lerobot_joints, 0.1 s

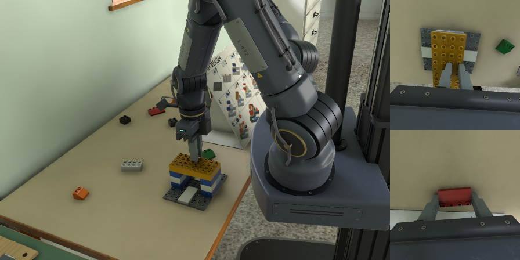R joints 35 39 -5 93 -25 48 -13, 364 -476 20, -20 3 -98, -12 -99 0, 62. L joints -32 34 -3 124 -28 35 38, 324 56 103, -1 0 -100, -29 -96 0, 13. Torso joints 475. Base. Camera 141 846 639, 20 -85 -49, -98 -18 -7
{"right_j1.pos": 35.1, "right_j2.pos": 39.2, "right_j3.pos": -5.1, "right_j4.pos": 93.0, "right_j5.pos": -24.9, "right_j6.pos": 48.2, "right_j7.pos": -13.4, "right_grip.pos": 57, "left_j1.pos": -31.8, "left_j2.pos": 34.3, "left_j3.pos": -2.6, "left_j4.pos": 124.4, "left_j5.pos": -28.4, "left_j6.pos": 35.2, "left_j7.pos": 38.1, "left_grip.pos": 12, "t1.pos": 474.6, "forward.pos": 0.0, "left.pos": 0.0, "turn_left.pos": 0.0}

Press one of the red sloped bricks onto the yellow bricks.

{"right_j1.pos": 32.8, "right_j2.pos": 36.6, "right_j3.pos": -5.2, "right_j4.pos": 94.2, "right_j5.pos": -24.8, "right_j6.pos": 49.9, "right_j7.pos": -11.8, "right_grip.pos": 48, "left_j1.pos": -29.0, "left_j2.pos": 32.4, "left_j3.pos": -2.6, "left_j4.pos": 123.0, "left_j5.pos": -27.4, "left_j6.pos": 37.3, "left_j7.pos": 35.6, "left_grip.pos": 12, "t1.pos": 474.6, "forward.pos": 0.1, "left.pos": 0.1, "turn_left.pos": 0.0}
